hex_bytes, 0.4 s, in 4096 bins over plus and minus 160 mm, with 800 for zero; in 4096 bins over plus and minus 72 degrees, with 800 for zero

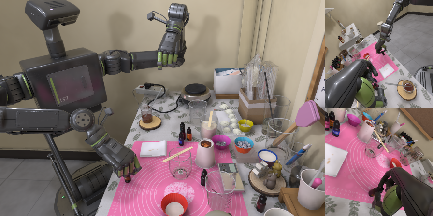R -150 514 496, -1 100 1, 93 1 -37, 6, tips 18 32 106, 18 60 108, 7 45 63, -10 42 56, -22 42 51. L -22 286 824, -20 98 5, 21 -1 98, 20, tips 17 -22 107, 17 -72 108, 7 -44 74, -10 -41 66, -22 -39 59. Camera 550, -3 49 87, 100 7 0

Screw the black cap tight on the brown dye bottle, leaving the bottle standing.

8047F780B7FE800C1BFFF7F780C8008017F27FC8008008008008008008008008008068037FF800800800C95800800800800800800800800800800800800800800800
